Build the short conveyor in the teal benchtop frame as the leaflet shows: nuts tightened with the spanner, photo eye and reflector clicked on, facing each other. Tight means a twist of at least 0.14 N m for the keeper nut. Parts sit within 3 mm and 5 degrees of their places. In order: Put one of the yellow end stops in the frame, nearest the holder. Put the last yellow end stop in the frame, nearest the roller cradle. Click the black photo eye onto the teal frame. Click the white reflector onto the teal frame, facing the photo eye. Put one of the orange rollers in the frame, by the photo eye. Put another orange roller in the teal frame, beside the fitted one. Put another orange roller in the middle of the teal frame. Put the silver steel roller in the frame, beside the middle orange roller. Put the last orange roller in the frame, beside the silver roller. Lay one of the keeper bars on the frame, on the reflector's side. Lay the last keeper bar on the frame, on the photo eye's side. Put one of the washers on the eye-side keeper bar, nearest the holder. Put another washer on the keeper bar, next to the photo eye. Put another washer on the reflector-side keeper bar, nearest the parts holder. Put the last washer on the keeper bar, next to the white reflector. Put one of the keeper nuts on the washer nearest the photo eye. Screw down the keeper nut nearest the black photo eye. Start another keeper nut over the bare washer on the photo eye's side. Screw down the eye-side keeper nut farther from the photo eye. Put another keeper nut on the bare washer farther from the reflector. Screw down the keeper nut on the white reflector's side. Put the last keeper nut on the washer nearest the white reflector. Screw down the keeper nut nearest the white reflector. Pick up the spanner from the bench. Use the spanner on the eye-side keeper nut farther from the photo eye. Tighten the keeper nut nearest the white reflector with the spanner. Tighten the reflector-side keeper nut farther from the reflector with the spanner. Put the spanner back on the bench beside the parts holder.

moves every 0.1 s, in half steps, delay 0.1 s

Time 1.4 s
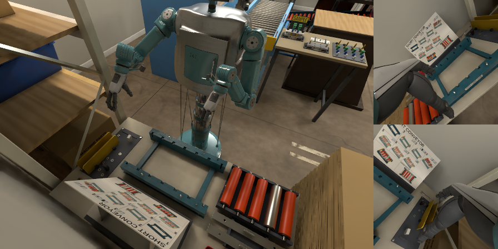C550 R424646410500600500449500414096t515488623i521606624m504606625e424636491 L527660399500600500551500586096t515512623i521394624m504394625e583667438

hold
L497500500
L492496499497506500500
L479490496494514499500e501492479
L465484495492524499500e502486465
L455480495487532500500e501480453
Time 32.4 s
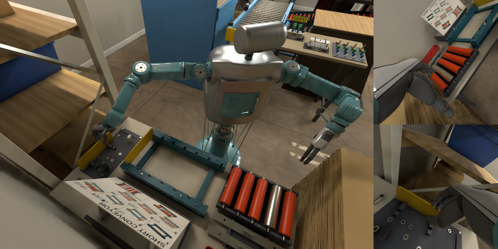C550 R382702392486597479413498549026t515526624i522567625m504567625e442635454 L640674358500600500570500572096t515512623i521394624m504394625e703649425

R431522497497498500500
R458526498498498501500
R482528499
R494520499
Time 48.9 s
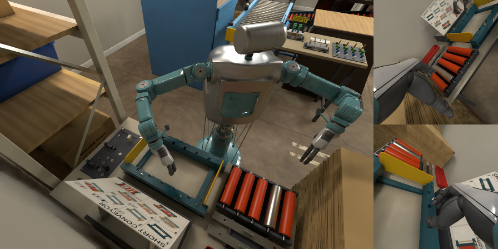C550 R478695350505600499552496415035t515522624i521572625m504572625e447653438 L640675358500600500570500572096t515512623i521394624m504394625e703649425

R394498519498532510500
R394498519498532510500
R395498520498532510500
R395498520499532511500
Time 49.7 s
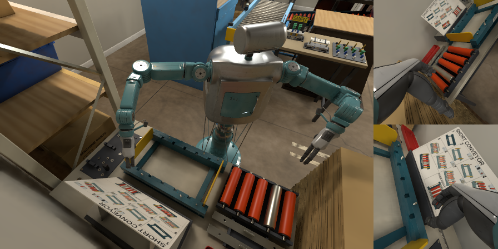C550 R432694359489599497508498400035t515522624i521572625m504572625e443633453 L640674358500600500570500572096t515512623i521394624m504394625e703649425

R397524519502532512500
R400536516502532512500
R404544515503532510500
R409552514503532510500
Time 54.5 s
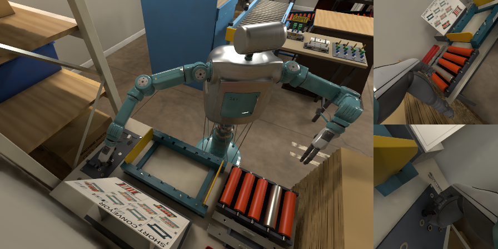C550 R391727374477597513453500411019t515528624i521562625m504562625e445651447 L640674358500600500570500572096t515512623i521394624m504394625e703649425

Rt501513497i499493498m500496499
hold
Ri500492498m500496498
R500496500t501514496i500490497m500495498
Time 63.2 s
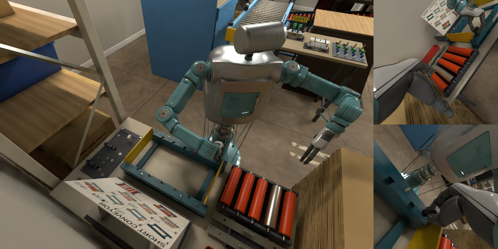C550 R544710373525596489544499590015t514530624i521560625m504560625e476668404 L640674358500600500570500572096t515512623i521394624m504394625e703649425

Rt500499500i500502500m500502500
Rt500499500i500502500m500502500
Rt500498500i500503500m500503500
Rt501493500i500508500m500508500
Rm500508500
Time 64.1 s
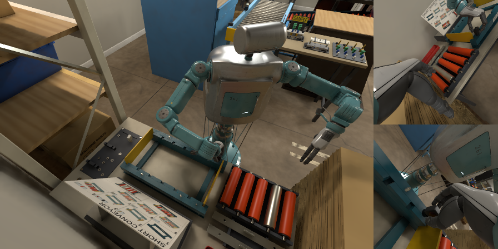C550 R544710373525596489544499590034t515522624i521571625m504571625e476668404 L640674358500600500570500572096t515512623i521394624m504394625e703649425

R499458498
R500448500m501501500
R500448500
R500460500
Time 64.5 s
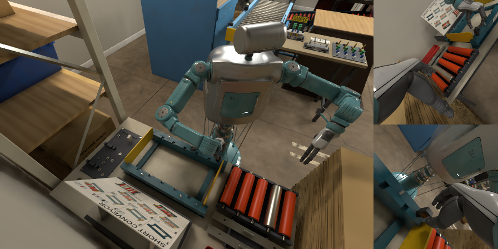C550 R544701373524596489544499590034t515522624i521571625m504571625e476665403 L640674358500600500570500572096t515512623i521394624m504394625e703649425

R500474500
R500486500
hold
hold
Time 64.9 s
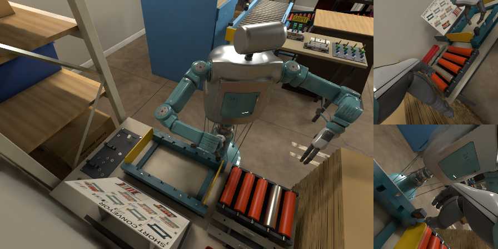C550 R544696373524596489544499590034t515522624i521571625m504572625e476663402 L640674358500600500570500572096t515512623i521394624m504394625e703649425

hold
B498496500
B491486501
R498500501499500498500 B483473502
B478464503
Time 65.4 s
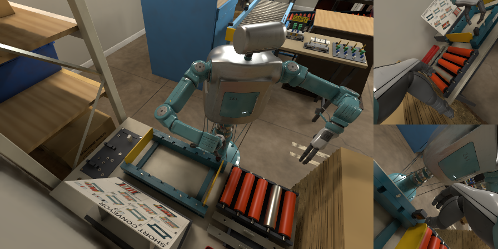C550 R542696374524596489544499590034t515522624i521571625m504572625e473663404 L639675359499600500569500572096t515512623i521394624m504394625e701649427

B478464503
B483473502
B492488501
hold
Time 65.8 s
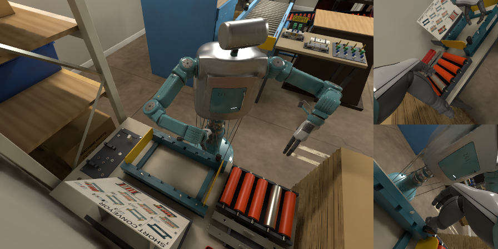C550 R527696383525596489543499590034t515522624i521571625m504572625e459663412 L623674369500600499569500572096t515512623i521394624m504394625e687649436

hold
hold
R496500501
hold
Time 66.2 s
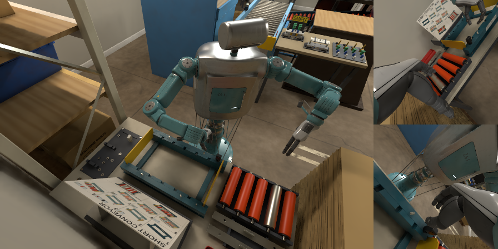C550 R528696383525596489543499590034t515522624i521571625m504572625e459663412 L624675369500600500569500573096t515512623i521394624m504394625e686649437

hold
R500472500
R493446503500502500500i500501500m500501500
R460452511501512504500
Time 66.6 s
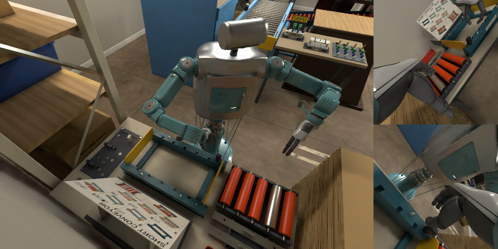C550 R528694383525596489543499590034t515522624i521571625m504572625e459662411 L624675369500600500569500573096t515512623i521394624m504394625e686649437

R424476523505524509500
R400496529508532509500
R396504530508536509500
R396508530508536509500
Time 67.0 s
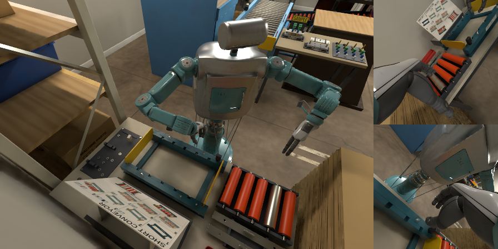C550 R514688387519597488556499583035t515522624i521572625m504573625e448658420 L624674369500600500569500572096t515512623i521394624m504394625e686649437

R396508530510536510500e431462587
R395508529510536510500
R395508529509536508500
R393508530511536507500
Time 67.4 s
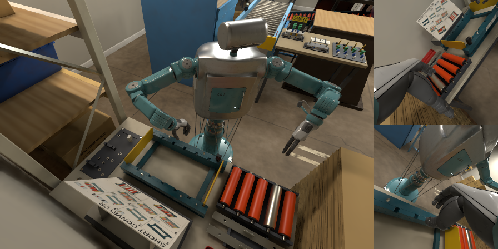C550 R491690394509599490576499564035t515522624i521572625m504573625e433651438 L624675369500600500569500572096t515512623i521394624m504394625e686650437

R393508530511536507500
R395508529512536508500
R395508529513536507500
R395508529512536506500
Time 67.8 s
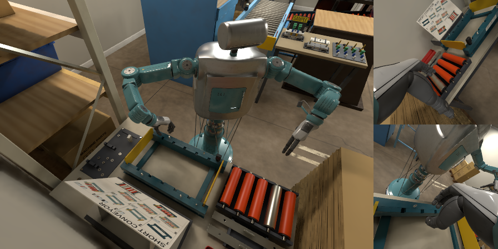C550 R468691400502600496591499542035t515522624i521572625m504573625e426641455 L624674369500600500569501572096t515512623i521394624m504394625e686649437

R392508528511536504500
R393514527511534504500
R395522529513534503500
R399534528513536503500
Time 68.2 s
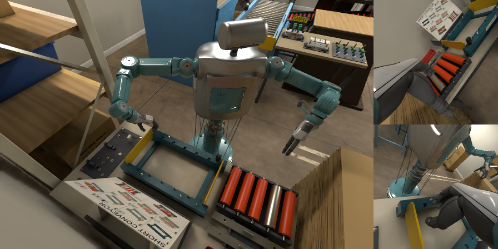C550 R446693407500600505599499517035t515522624i521572625m504573625e425633465 L624674369500600500569501572096t515512623i521394624m504394625e686649437

R402544525514536501500
R406556524514536501500
R415564522513534500500
R427562521511530501500
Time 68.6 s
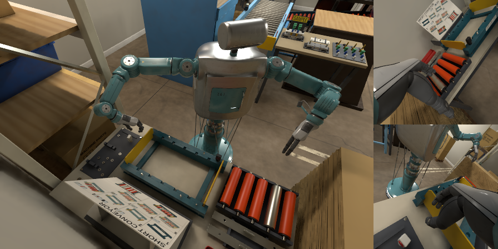C550 R425702413503599514599499490035t515522624i521572625m504573625e425634465 L624674369500600500569500573096t515512623i521394624m504394625e686650437

R443556515508526501500
R465548508506516501500
R484538503
R496520501
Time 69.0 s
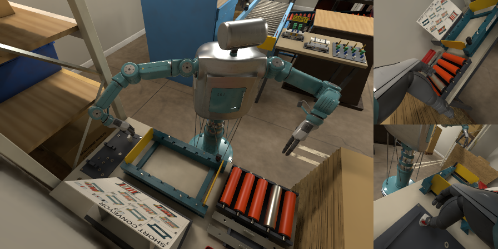C550 R412714416507598520596499472035t515522624i521572625m504573625e426641460 L624674369500600500569500572096t515512623i521394624m504394625e686649437

R500506500
hold
hold
hold
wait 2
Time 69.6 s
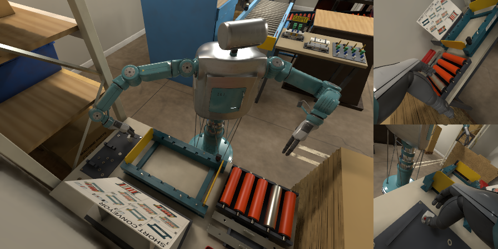C550 R412717417506598520596500472035t515522624i521572625m504573625e426643459 L624674369500600500569500573096t515512623i521394624m504394625e686649437

R502516499
R502532496498500501500
R500538497
R500534500t500502500i500499500m500498500
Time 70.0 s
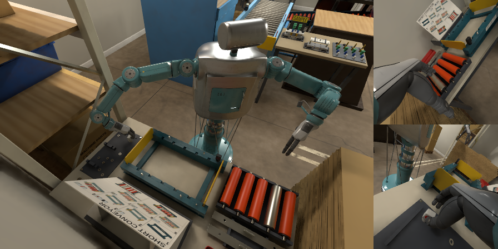C550 R412721416506598520596500472035t515522624i521572625m504573625e426645458 L624674369500600500569500572096t515512623i521394624m504394625e686649437

R501530502t500504500i500496500m500495500
R502524499t500504500
R500514500t500504500i500497500m500495500
Rt500503500i500497500m500495500
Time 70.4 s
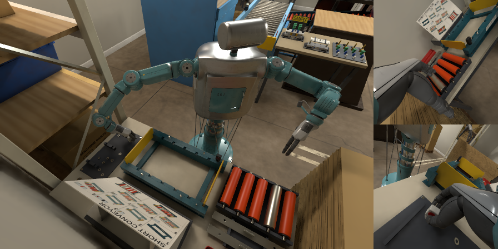C550 R412726416506598520596500472028t515525624i521568625m504568625e427649456 L624674369500600500569500572096t515512623i521394624m504394625e686650437

Rt500503500i500497500
Rt500503500i500497500m500495500
Rt500504500i500497500m500495500
Rt500504500i500497500m500495500
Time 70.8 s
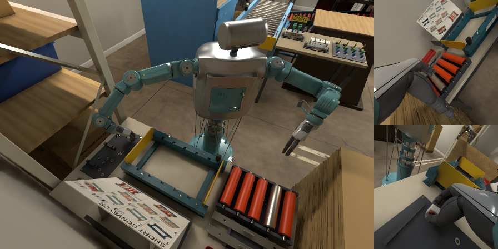C550 R412727416506598520596500472020t515529624i521565625m505563625e427649455 L624674369500600500569500573096t515512623i521394624m504394625e686649437

Rt500499500i500496500m499500500
Rm500501500
Rt500501500i500501501m500499500
Rt500508498i500499499m500497499
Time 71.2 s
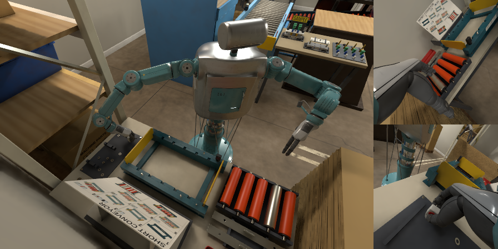C550 R412727416506598520596500472019t515528624i521562625m504562626e427649455 L624674369500600500569500573096t515512623i521394624m504394625e686649437

Rt501512497i500495498m500495498
Rt501514496i499492497m500494497
Rm500494498
hold
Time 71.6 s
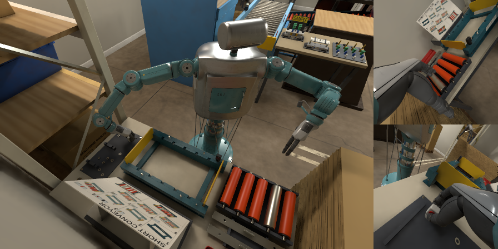C550 R412727416506598520596500472015t516531624i521562625m504561625e427649455 L624674369500600500569500573096t515512623i521394624m504394625e686649437

Rt500512497
hold
R500496500t500515496i500492498
R500474497t501522492i500487495m501491496
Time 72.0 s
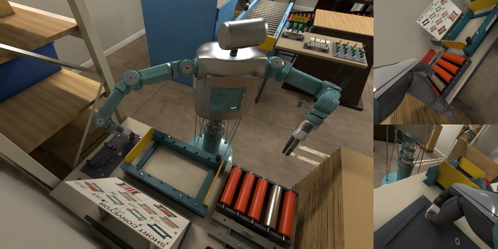C550 R412727416506598520596500472015t516531624i521562625m504560625e427649455 L624674369500600500569500573096t515512623i521394624m504394625e686649437

R505450493500502500500t502523492i500486495
R518432481500512500500t502524492i499485495m501490496
R532422466500524500500
R544416456499532498500
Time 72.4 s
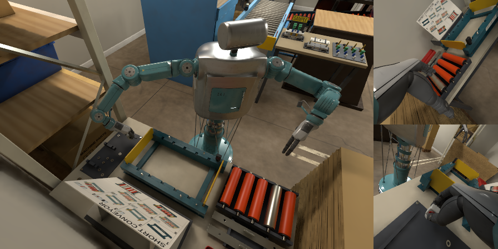C550 R415716413506598520594501466014t515532624i521561625m504561626e426643459 L624674369500600500569500573096t515512623i521394624m504394625e686649437

R551414451499536498500
R551414449499538498500
R553416444499538498500
R562434437499538498500e500484516
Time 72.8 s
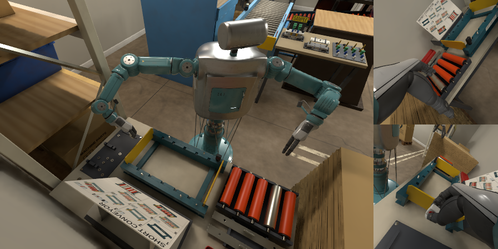C550 R425698403511598517582500443014t515532624i520562625m504561626e425631466 L624674369500600500569500573096t515512623i521394624m504394625e686649437

R570456428499538498500
R576478423499540498500
R580494420500540497500
R580500420499538498500
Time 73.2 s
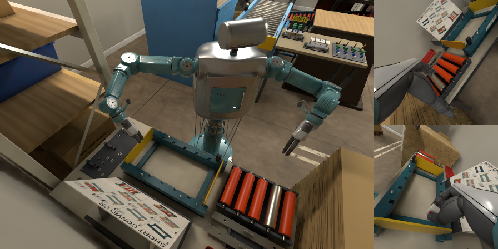C550 R440689387515598513563500422014t515532624i520562625m504561626e425630467 L624675369500600500569500573096t515512623i521394624m504394625e686649437

R578504419499538498500
R581504419499538498500
R581504419499538498500
R581504419498538501500
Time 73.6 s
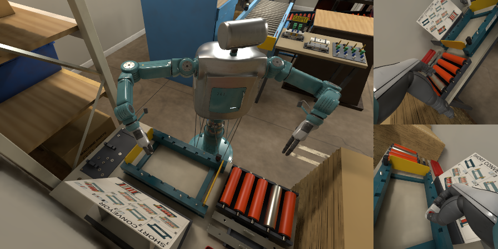C550 R457690370519598508540500408014t515532624i520562625m504561626e426637459 L624674369500600500569500573096t515512623i521394624m504394625e686649437

R580504417498540501500
R581504416498540501500
R581504419499538498500
R581504419500538500500
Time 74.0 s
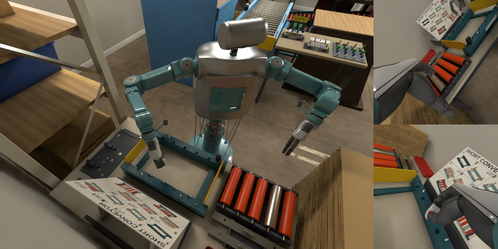C550 R474690353521598502513500401014t515532624i520562625m504561626e431650444 L624674369500600500569500573096t515512623i521394624m504394625e686649437

R581506419498540501500t501523491m500489495
R581506419498540501500e576528403
R581508419498538501500e584520407
R581506419501538502500
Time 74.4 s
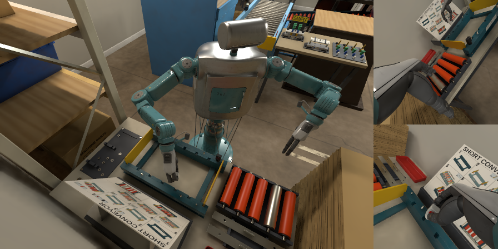C550 R491690335521598496485499401014t515532624i520562625m504560626e444658425 L624674369500600500569500573096t515512623i521394624m504394625e686649437

R581508419501538502500
R578514424500538503500
R571526432500536503500
R549546453498522501500
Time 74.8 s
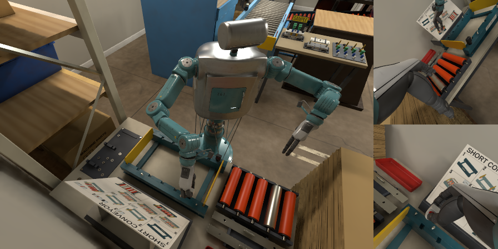C550 R508692319519598491459499409014t515532624i520562625m504560626e465660407 L624674369500600500569500573096t515512623i521394624m504394625e686649437

R525562474498508501500
R508562491501502502500
R502544499
R500522500
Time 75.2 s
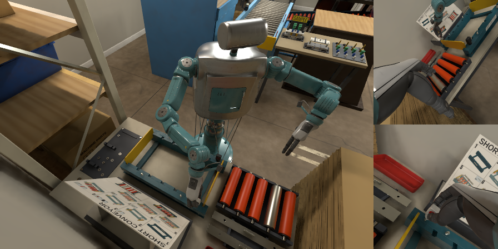C550 R513703313518598490453499412014t515532624i520562625m504560626e477663402 L624674369500600500569500572096t515512623i521394624m504394625e686649437

R498510501
hold
hold
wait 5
R500500500498498501500t500523491i500486495
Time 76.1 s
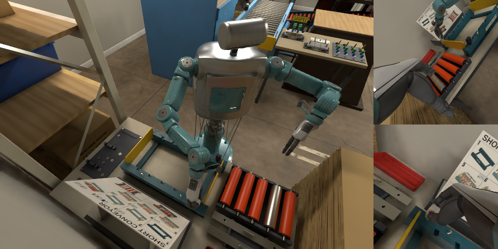C550 R513705313518598490453499412014t515532624i520562625m504560626e477664403 L624674369500600500569500573096t515512623i521394624m504394625e686649437

R501502502498490504500
R500506503498488504500
R500508503498490504500
R501510502498494501500
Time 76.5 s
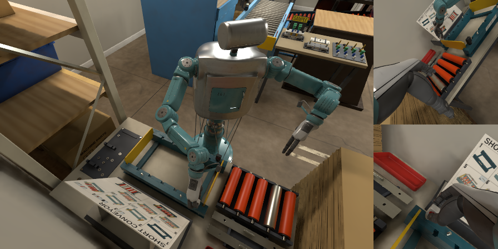C550 R513705314516598489458497409014t515532624i521561625m504560626e476665403 L624674369500600500569500573096t515512623i521394624m504394625e686649437

R503512500500496500500
R500514500
R500512500
R500512500
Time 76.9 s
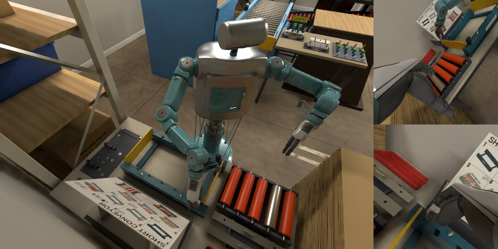C550 R513708314516598490461497408014t515532624i521561625m504560626e476666404 L624674369500600500569500573096t515512623i521394624m504394625e686649437

R500512500
R500512500e498498501
R500512500
R500516500
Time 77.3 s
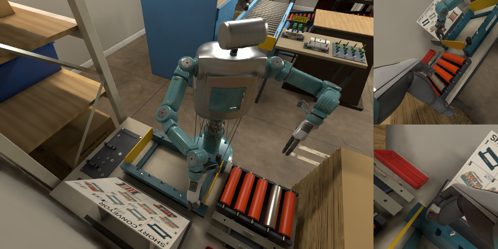C550 R513709314516598489461496408014t515532624i521561625m504560626e476666404 L624674369500600500569500572096t515512623i521394624m504394625e686649437

R500522500
R498524501
R498524501
hold
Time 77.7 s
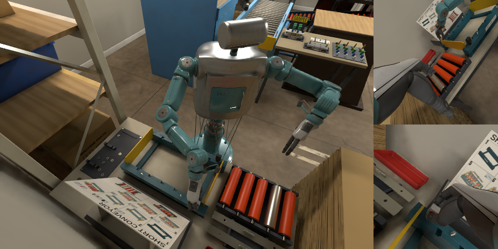C550 R513710313516598489461496408014t515532624i521561625m504560625e476666404 L624674369500600499569501572096t515512623i521394624m504394625e686649437

hold
R500520503t500512497i500493498m500495498
R498518504504502502500t500500501i500499500m500499500
Rt500499500i500501500m500501500
Rt500499500i500502500m500501500
Rt500498499m500502499
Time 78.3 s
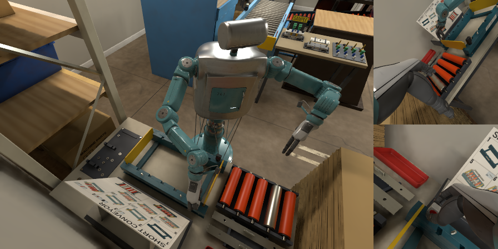C550 R513712314515598490460497408017t515530624i521563625m503562626e476666404 L624675369500600500569500573096t515512623i521394624m504394625e686649437

Rt500497500i500502500m500502500
Rt500492500i500508500m500510500
Rt500494500i500509500m501510500
Ri500506500m501507500
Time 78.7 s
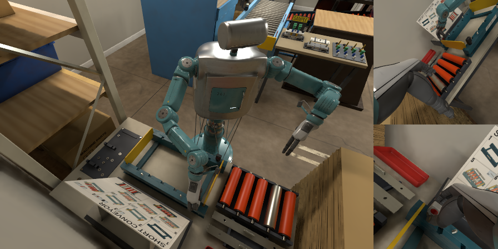C550 R513712314515598490460497408028t515525624i521568625m503568625e476667404 L624674369500600500569500573096t515512623i521394624m504394625e686649437

Ri500501500m500501500
R500494500m500499500
R500474500
R498450501500498500500
